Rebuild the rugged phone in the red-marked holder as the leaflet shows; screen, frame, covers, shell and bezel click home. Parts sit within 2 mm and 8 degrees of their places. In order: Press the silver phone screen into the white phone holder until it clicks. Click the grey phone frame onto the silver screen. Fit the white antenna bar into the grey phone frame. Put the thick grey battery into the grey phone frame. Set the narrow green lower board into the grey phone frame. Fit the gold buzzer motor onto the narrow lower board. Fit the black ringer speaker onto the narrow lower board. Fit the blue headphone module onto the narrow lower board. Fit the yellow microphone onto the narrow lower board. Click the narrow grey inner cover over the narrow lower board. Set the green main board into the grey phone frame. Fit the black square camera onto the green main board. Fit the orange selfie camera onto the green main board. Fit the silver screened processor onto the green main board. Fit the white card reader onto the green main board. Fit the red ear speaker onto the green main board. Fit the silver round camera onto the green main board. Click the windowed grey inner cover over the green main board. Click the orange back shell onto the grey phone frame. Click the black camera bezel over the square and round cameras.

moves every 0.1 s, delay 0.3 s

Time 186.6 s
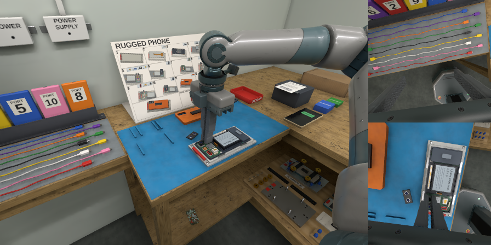C535 R522588359500600500553500415006e607520349 L391540310500600500588500547128e374482228 E472534

hold
R500500499500500500510
R500500499500500500505
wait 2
R500495499
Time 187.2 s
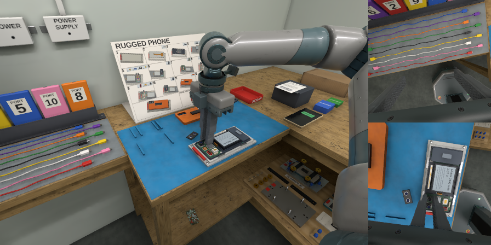C535 R522588359500600500553500415015e607520349 L391540310500600500588500547128e374482228 E472534

R500490499
R504486506
R510485519500498500500
R518487537500497500509e509505497
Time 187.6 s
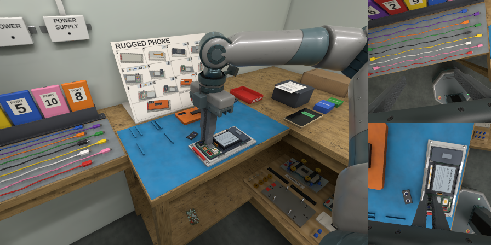C535 R522588359500600500553500415011e607520349 L391540310500600500588500547128e374482228 E472534

R526491555500495500500e510508497
R532495568500494500500e508510499
R536497575500493500500e505511501
R537498578500493500500e499510504
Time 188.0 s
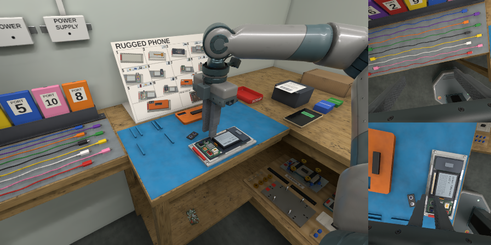C535 R526584366500600500555500416020e608520348 L391540310500600500588500547128e374482228 E472534

R538499579501493500500e494509507
R538499579501493500500e488507510
R538499579502493499500e481505513
R538499579502493499500e474504516
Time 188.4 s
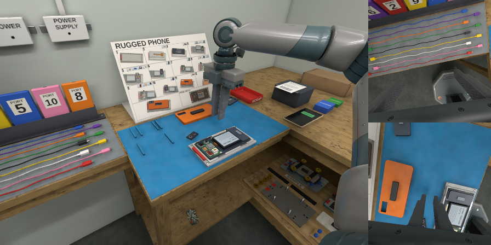C535 R536583389500600499560499420020e610523348 L391540310500600500588500547128e374482228 E472534

R537499579502492499500e465502519
R535504573502493500500
R530511563502494500500
R522515546502496499500
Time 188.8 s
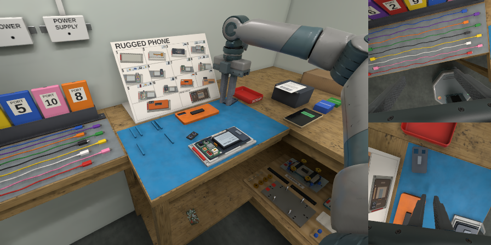C535 R546583411500600499566499424020e606525351 L391540310500600500588500547128e374482228 E472534

R513512527
hold
hold
hold
